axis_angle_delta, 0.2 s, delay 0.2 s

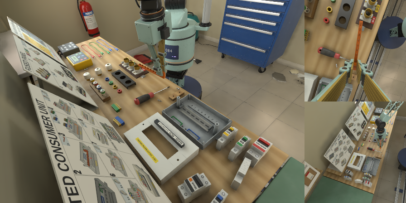R 673 166 113, -9 2 -100, -96 26 10, 10. Base. Camera 1275 465 534, -63 -39 -67, -44 89 -10

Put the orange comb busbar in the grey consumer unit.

position: 1.5 2.8 -0.5; rotation: -0.11 0.00 -0.99 31.9; gripper: 0.0
base: 0.0 0.0 0.0
